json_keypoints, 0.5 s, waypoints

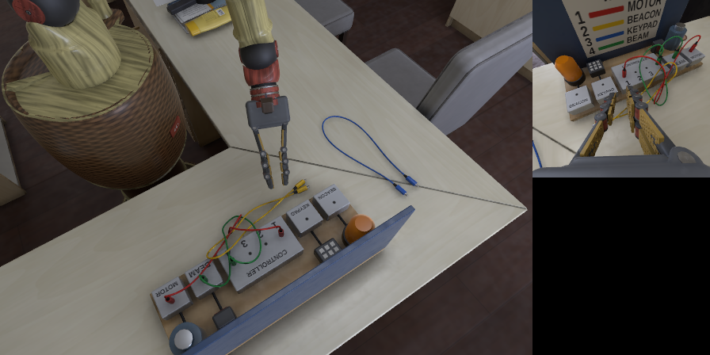R 530 -135 128, 29 -69 -66, -92 -39 0, 21. Base. Camera 634 -511 814, -16 47 -87, 97 24 -5
{"arm": {"points": [494.9, -51.9, 207.3, 548.6, -126.6, 127.6, 510.9, -142.6, 127.6]}, "base": [0.0, 0.0, 0.000]}

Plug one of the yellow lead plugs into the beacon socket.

{"arm": {"points": [565.9, -41.1, 233.3, 587.1, -87.1, 122.6, 546.1, -87.9, 122.6]}}
